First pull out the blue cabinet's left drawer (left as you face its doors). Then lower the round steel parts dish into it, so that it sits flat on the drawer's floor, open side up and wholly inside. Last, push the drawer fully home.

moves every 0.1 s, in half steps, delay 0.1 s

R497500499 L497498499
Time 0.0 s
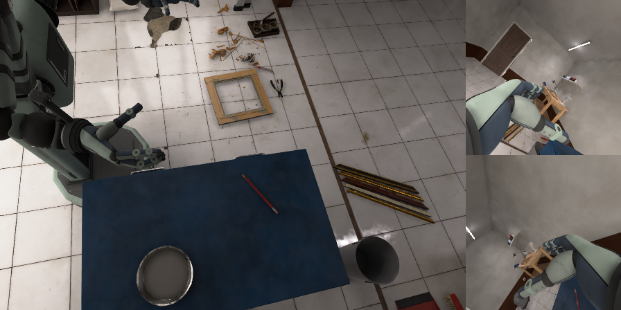C566 R474612305588483543545504411081t513490603i518589604m503590605r489590602e398594358 L477647431556488418419513443081t513510603i518411604m503411605r489410602e395615489

hold
R504506500495500503500
R515516503489500508500
R527530508481498515500e513504500
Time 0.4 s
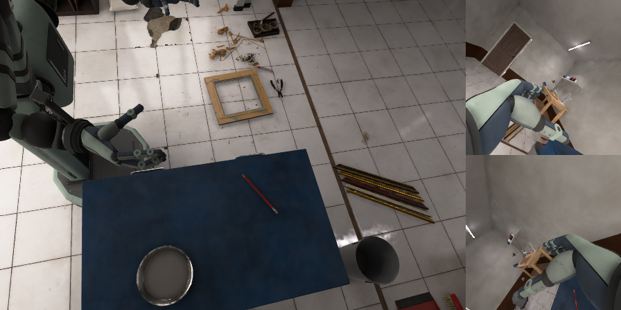C566 R475613305589486544544502410081t513490603i518589604m503590605r489590602e398594358 L477647431556488418419513443081t513510603i518411604m503411605r489410602e395615489

R536544513473496521500e514502497
R543554513467496527500e522504495
R550568517458494531500e530506498
R557580522450490533500e534510496
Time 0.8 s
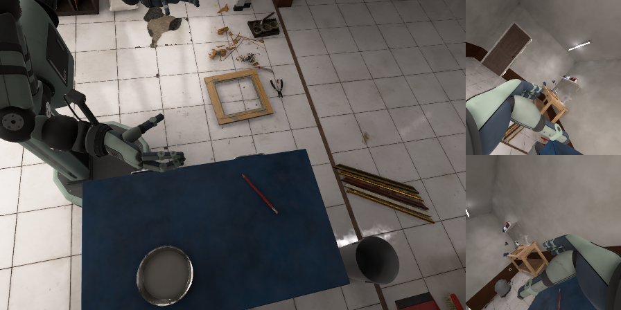C566 R483624307588511547548491413081t513490603i518589604m503590605r489590602e402595357 L477647431556488418419512443081t513510603i518411604m503411605r489410602e395615489

R561592526443486537500e538514496
R561602531436482538500e541516496
R559610535432476538500e545518495
R556616538427472538500e546520494
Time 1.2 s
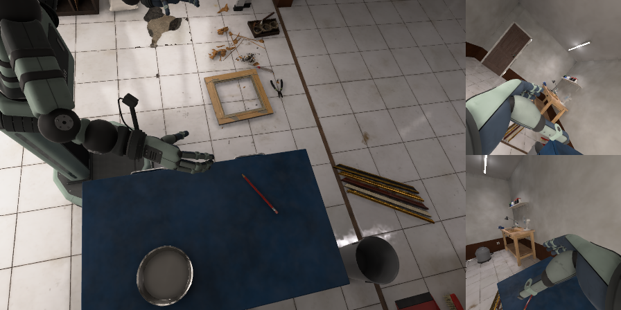C566 R497647314573553542563470428081t513490603i518589604m503590605r489590602e410597356 L477647431556488418419512443081t513510603i518411604m503411605r489410602e395615489

R554622542423466538500e549522494
R552624547422460537500e552526495
R548622552420456533500e552530495
R542618555421452530500e549532494
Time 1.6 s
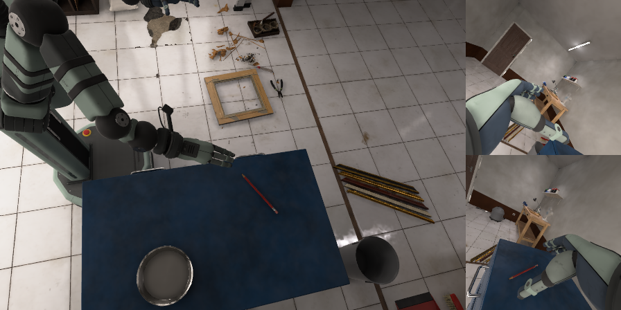C566 R508674322545588517587462470081t513490603i518589604m503590605r489590602e420602355 L477647431556488418419512443081t513510603i518411604m503411605r489410602e395615489

R536612560422448528500e549536494
R534606565424444524500e549538494
R530594570427442520500e547540495
R525586573431444518500e545542495
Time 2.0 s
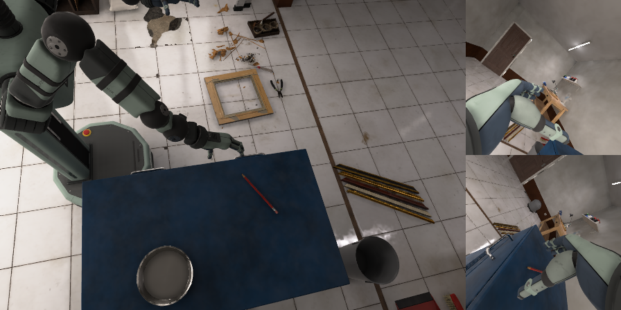C566 R515699334527594478594479526081t513490603i518589604m503590605r489590602e430609353 L477647431556488418419512443081t513510603i518411604m503411605r489410602e395615489

R519574574436446516500e542542494 L497500499
R514562574442446515500e539542493
R511550573446448513500e537544494
R508542571448450514500e535544493
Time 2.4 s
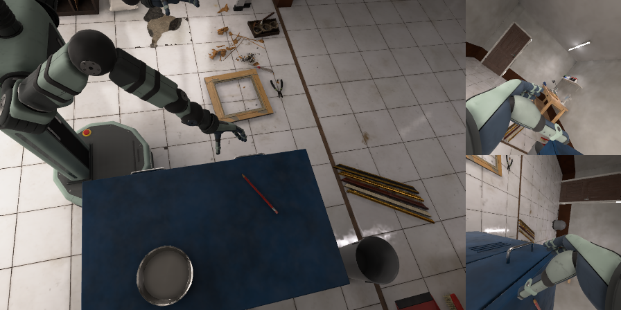C566 R520714349532580449576511564081t513490603i518589604m503590605r489590602e439617352 L477647431556488418419512443081t513510603i518411604m503411605r489410602e395615489

R503532566453454514500e532544492
R499522559460458514500e529542491
R495516550465462514500e525540491
R491510543467466515500e523540492
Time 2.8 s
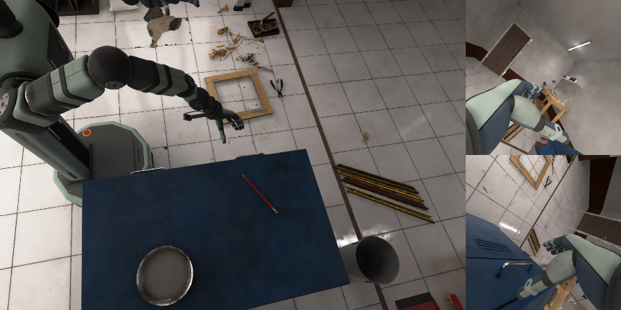C566 R521720363543565438549541577081t513490603i518589604m503590605r489590602e445626350 L477647431556488418419512443081t513510603i518411604m503411605r489410602e395615489

R487506536471468518500e521538493
R485502528475472518500e519534492
R486500521480474517500e515532494
R486500516484476517500e513530495
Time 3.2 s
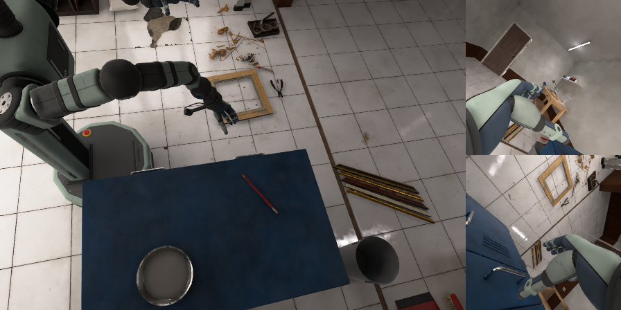C566 R519721370549558436525561575081t513490603i518589604m503590605r489590602e449633348 L477647431556488418419512443081t513510603i518411604m503411605r489410602e395615489

R484500513486480516500e512528496
R486498507490484515500e510524497
R487498505491486514500e508520498
R488498504495488512500e506516499
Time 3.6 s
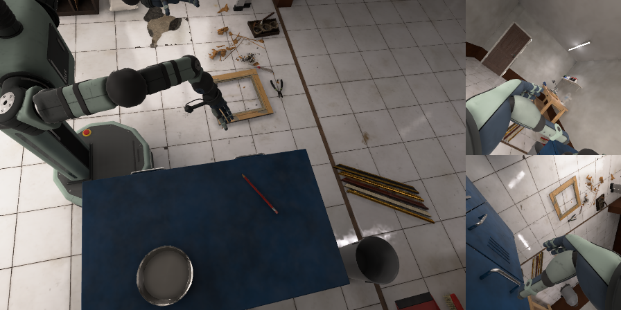C566 R517721372552559438507570571081t513490603i518589604m503590605r489590602e451638346 L477647431556488418419512443081t513510603i518411604m503411605r489410602e395615489

R489498501496490509500e504512500
R493498499497494506500e503510501
R496498500
hold
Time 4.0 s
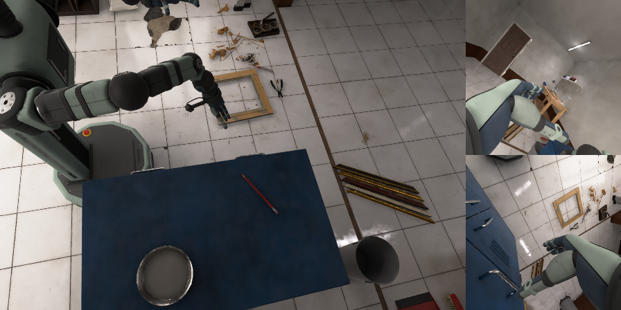C566 R515721373552560439498572569081t513490603i518589604m503590605r489590602e452640346 L477647431556488418419512443081t513510603i518411604m503411605r489410602e395615489

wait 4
R496498497
hold
hold
R503504489t500501500i500499500m500499500r500499500
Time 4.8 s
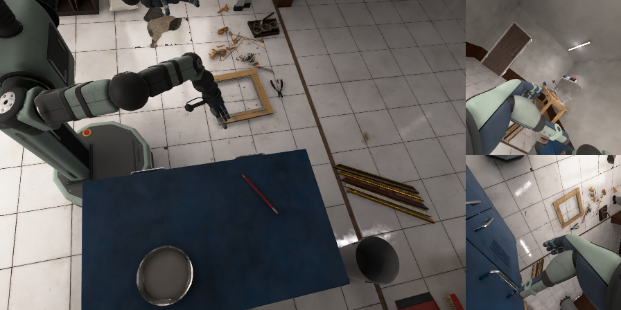C566 R515721373552560439498572569081t513490603i518589604m503590605r489590602e452640346 L477647431556488418419512443081t513510603i518411604m503411605r489410602e395615489

R511512478t500504501i500496501m500496500r500496500
R515520469t500507501i500493501m500492500r500493500
R519522467t500509501i500491501m500490500r500490500
R519522467t500511500i500490500m500489500r500489500
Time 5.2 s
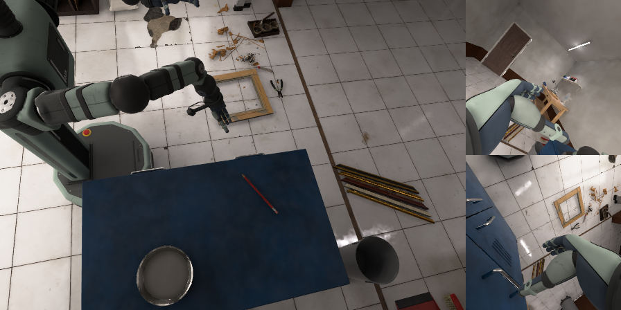C566 R517723369552560439498572569080t513493604i518585605m503586605r490586602e453642344 L477647431556488418419512443081t513510603i518411604m503411605r489410602e395615489

R517520468t500511500i500489500m500489500r500489500
R517520468t500511500i500489500m500489500r500489500
R517520468t500511500i500489500m500489500r500489500
R519520467t500506500i500494500m500493500r500493500
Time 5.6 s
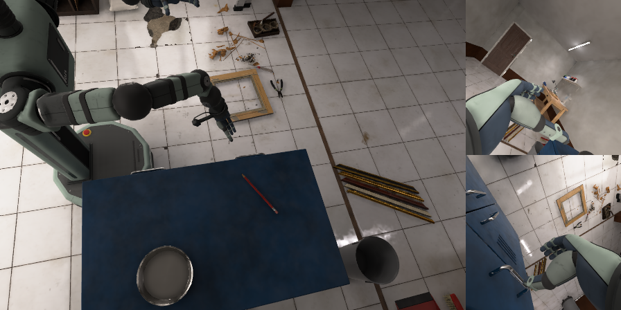C566 R522728363552560439498572569053t513506604i518572605m503572605r490573602e454645342 L477647431556488418419512443081t513510603i518411604m503411605r489410602e395615489

R518520470t500504500i500496500m500495500r500495500
R516520471t500503500i500497500m500496500r500497500
R517518473t500503500i500497500
R516518474t500503500i500497500r500498500
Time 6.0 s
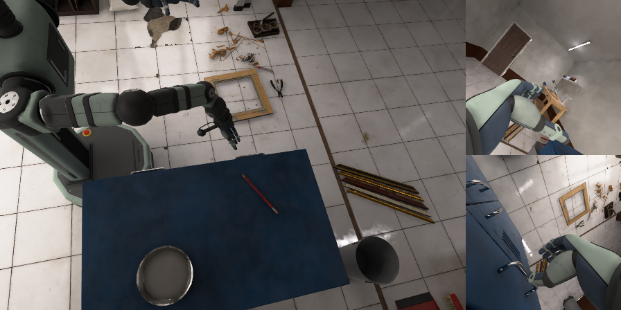C566 R526733356552560439498572569039t513513605i518565606m503564605r490565602e455649340 L477647431556488418419512443081t513510603i518411604m503411605r489410602e395615489

R515518476t501514497i500491498m500495499r500499500
R513518477t500501500i500499500m500499500
R512516480i500502500m500501500
R512514480
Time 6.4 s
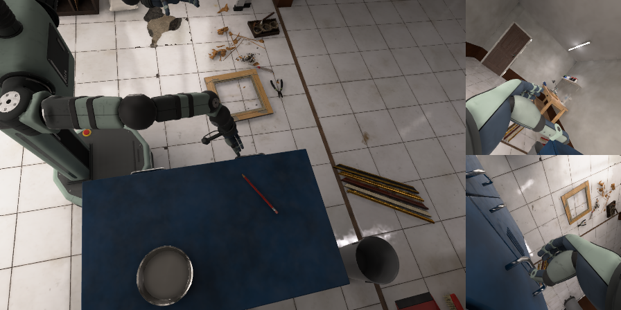C566 R530737351552560439498572569025t513522603i518558605m503560605r490563602e456653340 L477647431556488418419512443081t513510603i518411604m503411605r489410602e395615489

R511514483
R510514485t500499500
R509512486
R504506491
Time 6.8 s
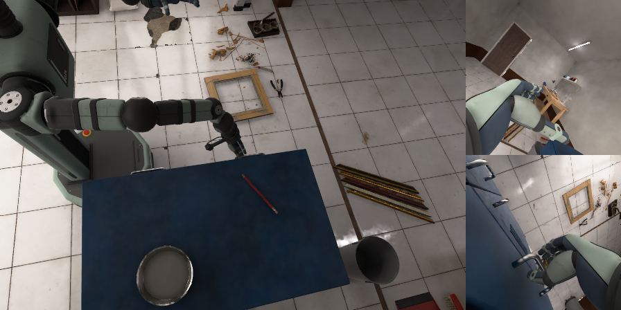C566 R533741347551560439498572569034t513516604i518563605m503563605r490563602e456657340 L477647431556488418419512443081t513510603i518411604m503411605r489410602e395615489

hold
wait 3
Rt500504500i500497500m500497500r500496500
Rt500505500i500495500m500495500r500495500
Rt500505500r500495500
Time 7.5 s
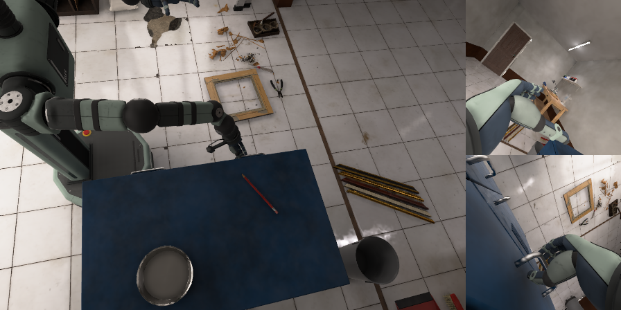C566 R534742346552560439498572569033t513516604i518562605m503562605r490563602e456658340 L477647431556488418419512443081t513510603i518411604m503411605r489410602e395615489

Rt500504500i500495500m500495500r500495500
Rt500504500i500495500m500495500r500495500
Rt500504500i500495500m500495500r500495500
Rt500504500i500495500m500495500r500495500
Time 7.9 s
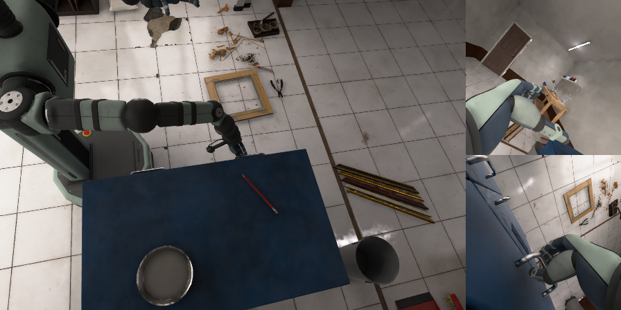C566 R534742346552560439498572569022t513522604i518556605m503556605r490556602e456658340 L477647431556488418419512443081t513510603i518411604m503411605r489410602e395615489

Rt500504500i500495500m500495500r500495500
Rt500504500i500495500m500495500r500495500
Rt500504500i500495500m500495500r500499500
Rt500505500i500495500m500495500
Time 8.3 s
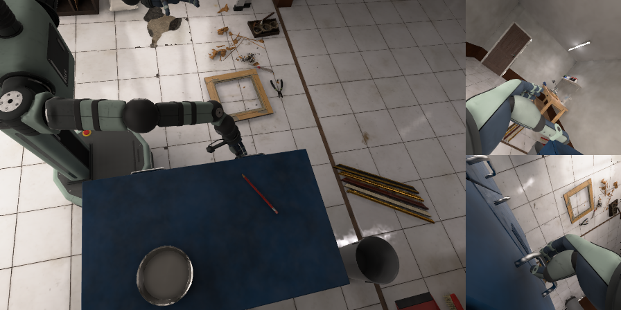C566 R534742346552560439498572569011t513526605i518550605m503550605r490551603e456658340 L477647431556488418419512443081t513510603i518411604m503411605r489410602e395615489

Rt500505500i500495500m500495500
Rt500505500i500494500m500495500
Rt500505500m500496500
R496498505t500505500m500499500
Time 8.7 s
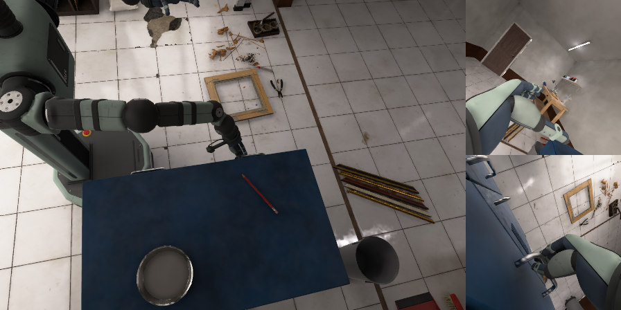C566 R534742346552560439498572569000t513532605i518545606m503545606r490552603e456658340 L477647431556488418419512443081t513510603i518411604m503411605r489410602e395615489

R494498514t500507497i500495498m500497498r500498499
R492498524t502522490i499487494m500494496r500496498
R490498537t505535479i498481490m501489494r500494498e501512515
R486496555504498500500t506538476m501489494e500510525
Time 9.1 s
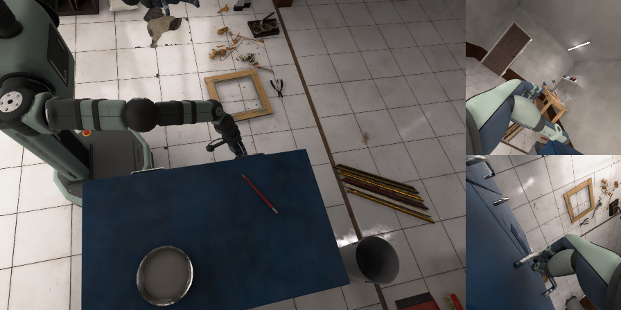C566 R533742347551560438499572569000t513531605i519540605m503543605r490550602e456658341 L477647431556489418419512443081t513510603i518411604m503411605r489410602e395615489

R480496578510498502500t505537477i496485491m501490494e500506530
R476494603513496502500i498485491r501496499
R475494606514498501500i498483490r501495498
R480494590515500503500t507532480i498480488m501491494r501492497
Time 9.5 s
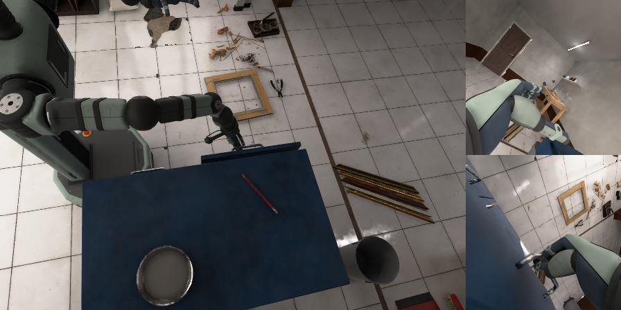C566 R531742359551564442497569573000t511536603i517539604m503540604r489550602e456659345 L477647431556489418419513443081t513510603i518411604m503411605r489410602e395615490

R483494579517500502500
R483494579517500502500t508531481 L498498492
R481494580517500502500m501492495r501493497 L496498497
R479494588517500502500 L496498505
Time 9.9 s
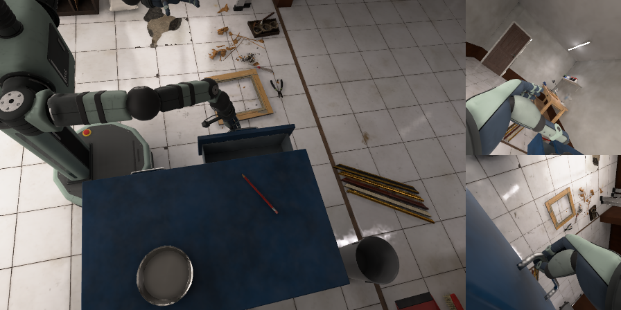C566 R527743377549571449495560580000t511536603i517539604m503540604r489550602e456660351 L477647431556489418419512443081t513510603i518411604m503411605r489410602e395615489

R480494590517500502500
R479494585517500502500 L496498502
R482494573514500501500
R485494558512500501500
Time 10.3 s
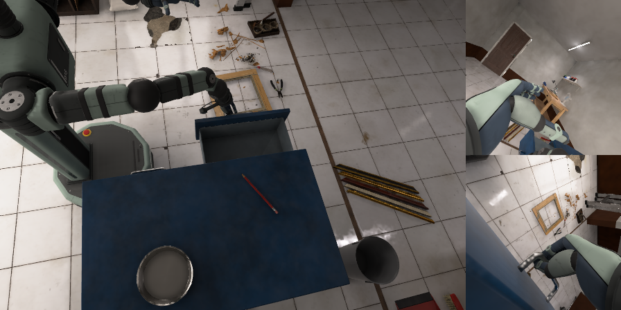C566 R524743395547577458494550586000t511536603i517539604m505540604r490550602e455661359 L477647431556488418419512443081t513510603i518411604m503411605r489410602e395615490

R488494542509500500500
R492494523506500499500
R494494510
hold
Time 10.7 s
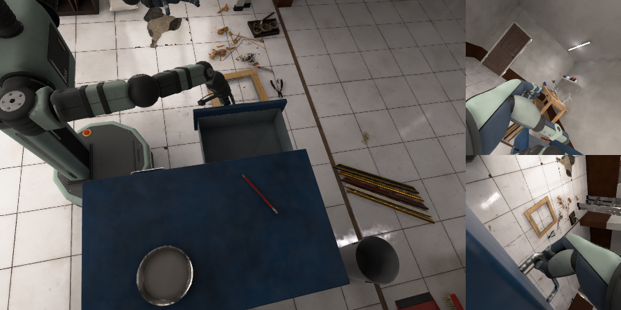C566 R522743404547580463494545589000t511536603i517539604m505540604r490550602e454663363 L477647431556488418419512443081t513510603i518411604m503411605r489410602e395615489

hold
Rt504517493i499489495m499495498r500496499
R496492502t500499500i500499500m500499500r500499500
R495490503i500500499m500501500r500501500
Ri500500499
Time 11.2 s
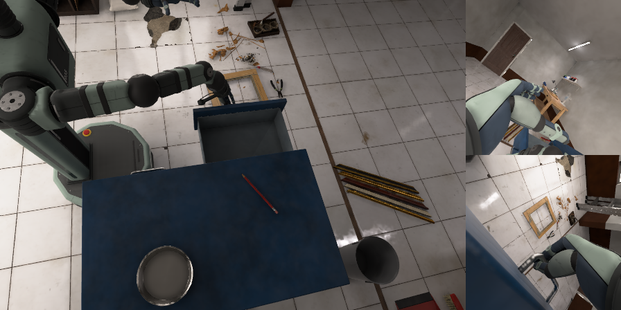C566 R522743405547580463494544589000t511533604i517541605m505540604r489550603e454663363 L477647431556488418419512443081t513510603i518411604m503411605r489410602e395615489

R495492498t500501499i500500499m500501499r500501499
R493492499t500501499i500501500m500501499r500501500
R487482505t500497499i500504500m501504499r500505500e499500498
R478466509500502500500t501491500i500513501m500510500r500509500e503484492
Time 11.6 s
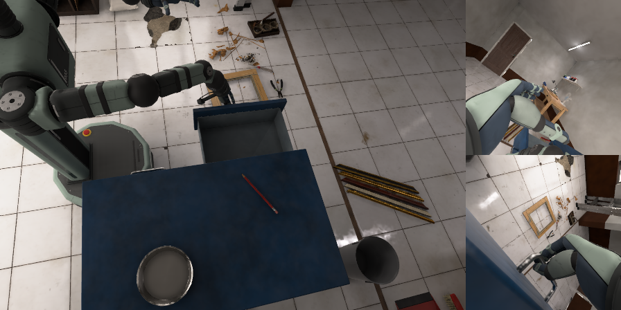C566 R521741405547580463494544589000t511532604i517542605m506545605r489552602e454662362 L477647431556488418419512443081t513510603i518411604m503411605r489410602e395615489

R465442507504506498500t501487500i500516500m499512499r500510499
R456424498505510497500t502486500i500519499m498513499r500510500 L495498498
R451416488508512498500t501493501i500510500m498509500r500505500
R448412475510516497500i500503500m498504500r500502500
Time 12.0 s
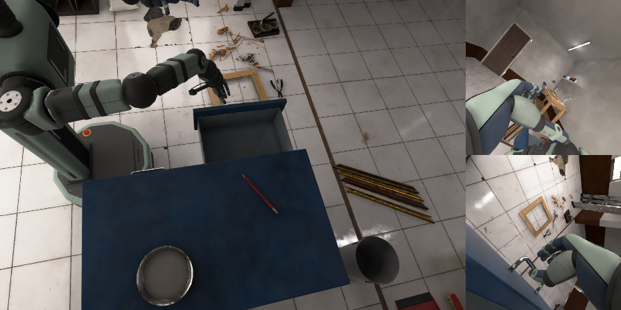C566 R514729406546581463499542591030t512517604i518561605m505559604r489563602e454653356 L477647431556488418419512443081t513510603i518411604m503411605r489410602e395615489

R447416455513522495500t500502501r500499500
R447428438517526493500r500498500
R453450419519530492500t500501500r500497500e484480389
R459470404519530492500e480500384
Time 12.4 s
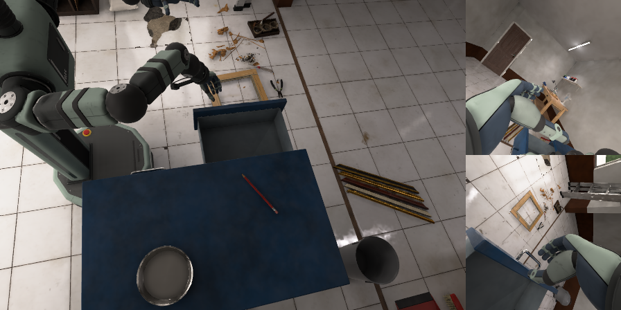C566 R503712396544583465516531594031t513518605i518561605m504561605r489563602e452640337 L477647431556488418419512443081t513510603i518411604m503411605r489410602e395615489

R463482395519530492500
R466486393519530492500
R466486393518532495500
R465488394518532495500
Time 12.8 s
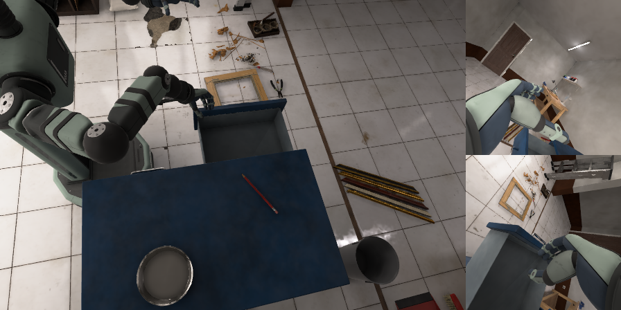C566 R496708374541585467539516591031t513518605i518561605m504561605r489561602e446640311 L477647431556488418419512443081t513510603i518411604m503411605r489410602e395615489

R465488394519530492500
R467486395518530491500
R466486393519532492500
R465486394519532492500
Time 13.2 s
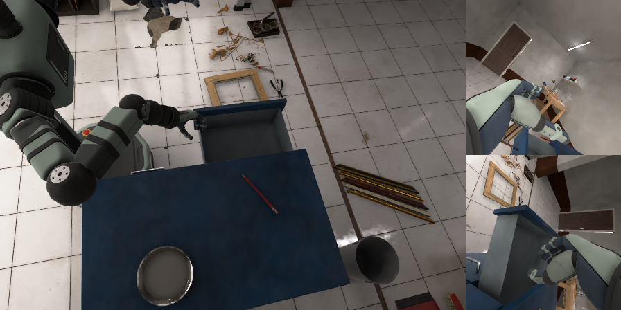C566 R488706352539587470560501580031t513518605i518561605m504561605r489561602e431645289 L477647431556488418419513443081t513510603i518411604m503411605r489410602e395615489

R465486394519530492500
R466488393519530492500
R466488393517532493500
R466486396517532493500
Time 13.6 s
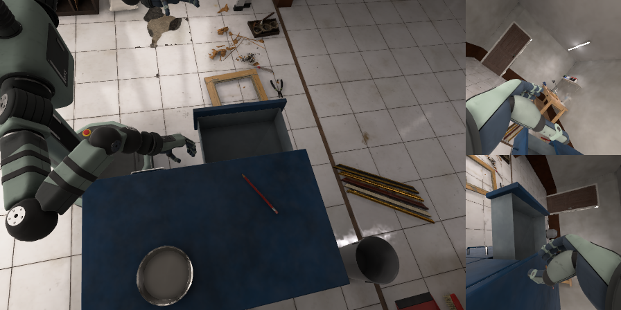C566 R481703329537589474576487564031t513518605i518561605m504561605r489561602e409659273 L477647431556488418419513443081t513510603i518411604m503411605r489410602e395615489

R466486396519532492500e399578483
R465488394519532492500e400572494
R464486393519532492500
R465486394518530491500
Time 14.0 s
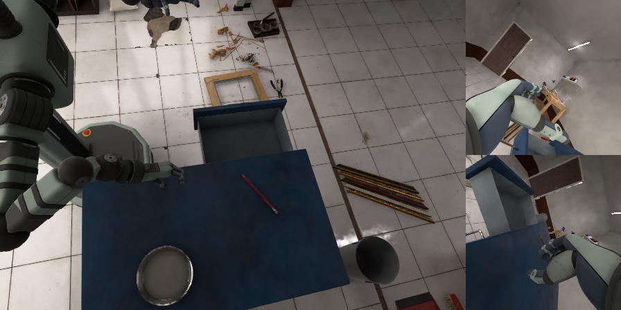C566 R474701307536591478587475542031t513518605i518561605m504561605r489561602e387676269 L477647431556488418419513443081t513510603i518411604m503411605r489410602e395615489

R466486396518530491500
R467486398517532493500
R466486396519532492500
R467486398519530492500e457520516
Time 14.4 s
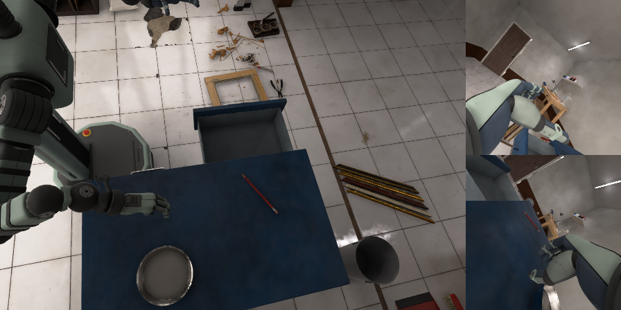C566 R467698284537591482592465517031t513518605i518561605m504561605r489561602e371688272 L477647431556488418419513443081t513510603i518411604m503411605r489410602e395615489

R464486397519530492500e455504513
R465486399517532493500
R467486402516530492500
R470488409516526492500
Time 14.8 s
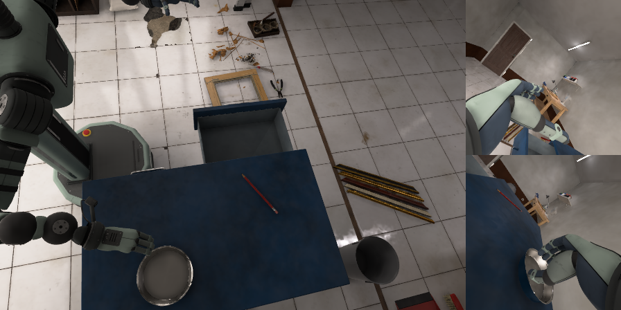C566 R460695262539591486591460490031t513518605i518561605m504561605r489561602e362690275 L477647431556488418419513443081t513510603i518411604m503411605r489410602e395615489

R475490432512520493500
R484492457507514496500
R492494480504508498500
hold
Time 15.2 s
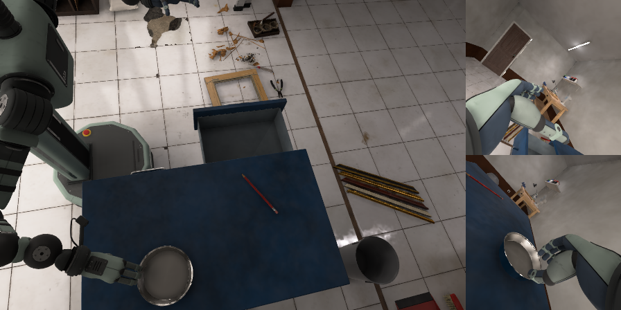C566 R456694248541591488587458475031t513518605i518561605m504561605r489561602e360691276 L477647431556488418419513443081t513510603i518411604m503411605r489410602e395615489

R498498501
hold
R497502504
R500516504
R502532508
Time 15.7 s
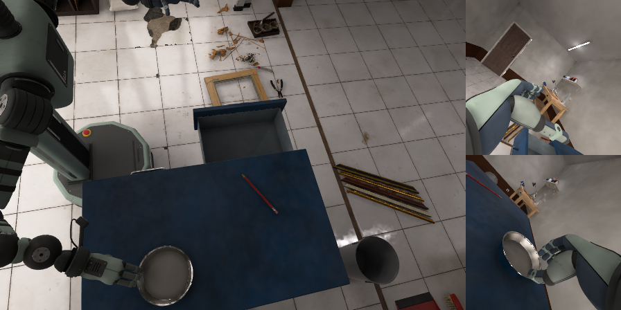C566 R456694248541591488587458475031t513518605i518561605m504561605r489561602e360691276 L477647431556488418419512443081t513510603i518411604m503411605r489410602e395615489

R505546509
R505552509
R505548506e497530515
R505538504e502526512
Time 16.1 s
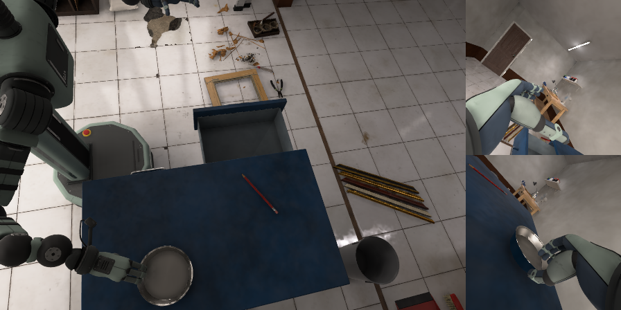C566 R457705250541591488587458474031t513518605i518561605m504561605r489561602e358695279 L477647431556488418419512443081t513510603i518411604m503411605r489410602e395615489

R503530501
R500522500
R500512500
hold
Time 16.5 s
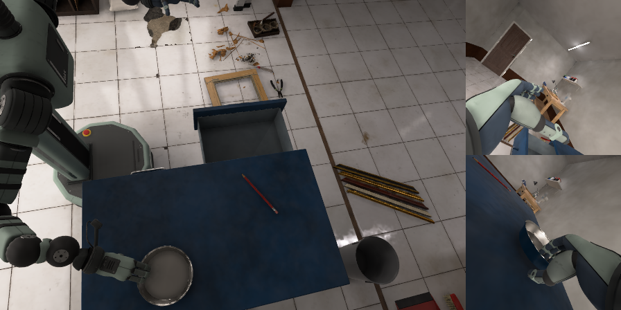C566 R458711250541591488587458475031t513518605i518561605m504561605r489561602e358699281 L477647431556489418419513443081t513510603i518411604m503411605r489410602e395615489

hold
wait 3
R497496504
hold
hold
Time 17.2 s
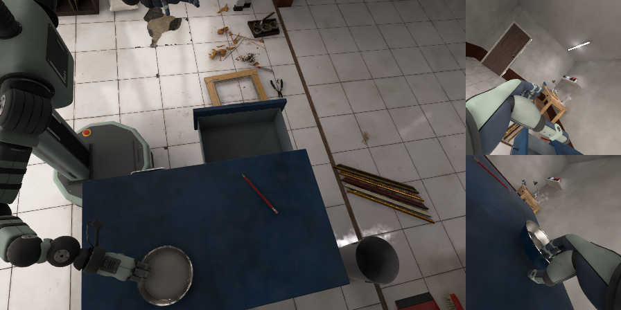C566 R458711250541591488587458475031t513518605i518561605m504561605r489561602e358700281 L477647431556488418419512443081t513510603i518411604m503411605r489410602e395615489

hold
Rt500504500i500498501m500498501r500497500
Rt500505500i500496501m500496501r500495500
Rt500505500i500496500m500496500r500495500
Rt500505500i500494500m500495500r500495500
Rt500504500i500494500m500494500r500495500
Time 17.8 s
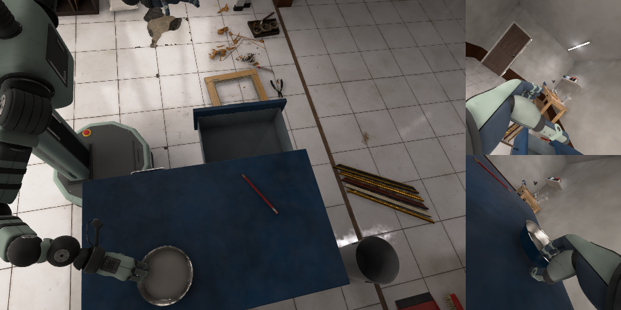C566 R458711250541591488587458475022t513523605i518557605m504558605r489557602e358700281 L477647431556488418419512443081t513510603i518411604m503411605r489410602e395615489

Rt500504500i500495500r500497500
Rt500505500i500494500m500495500r500501500
Rt500505500i500494500m500494500r500501500
Rt500505500i500494500m500494500
